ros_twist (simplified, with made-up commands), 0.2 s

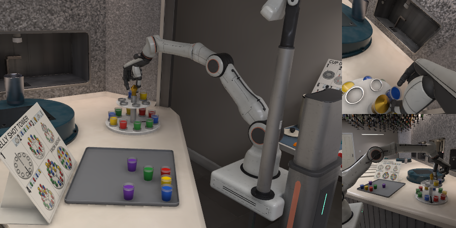R 865 108 192, 0 0 -100, 99 12 0, 29, tips 21 31 176, 21 100 178, 10 63 92, -14 59 82, -31 58 74. Camera -687 1247 719, 69 -64 -33, -66 -74 6

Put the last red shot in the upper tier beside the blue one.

twist: {linear: {x: -0.014, y: 0.008, z: 0.164}, angular: {x: 0.00, y: 0.00, z: 0.00}}
gripper: {position: 0.030}
thumb: {thumb_x: 0.000, thumb_y: 0.006, thumb_z: 0.000}
index: {index_x: 0.000, index_y: 0.006, index_z: 0.000}
middle: {middle_x: -0.005, middle_y: -0.001, middle_z: 0.021}
ring: {ring_x: -0.003, ring_y: 0.005, ring_z: 0.022}
little: {little_x: -0.001, little_y: -0.001, little_z: 0.017}
